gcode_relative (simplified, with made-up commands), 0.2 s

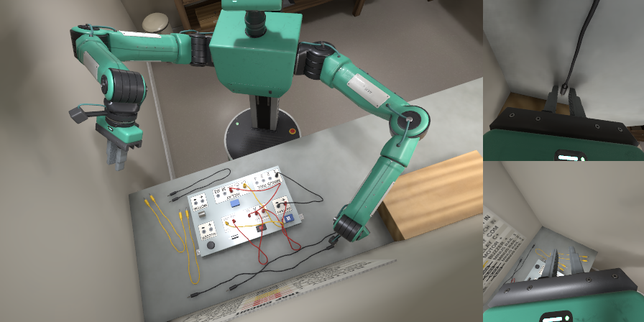R 674 -252 479, 65 -27 -71, -39 -92 0, 22. L 598 504 17, -34 42 -84, -76 -65 -1, 22. Base. Camera 828 176 1033, -36 -17 -92, -21 97 -10

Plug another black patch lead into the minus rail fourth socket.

T2 G91 G1 X0.1 Y-0.5 Z-0.6 A0.0 B0.0 C0.0 S0.0
